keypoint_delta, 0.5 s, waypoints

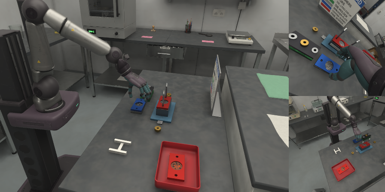R -21 501 890, 0 100 0, 97 0 -23, 66, tips 15 6 124, 21 87 126, 4 87 126, -13 89 122, -27 89 109. Base. Camera 573, 1 49 87, 100 -1 0

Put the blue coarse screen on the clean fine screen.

R500535501495501500504500498t500500500i500500500m500500500r500500500l500502500 B500500500
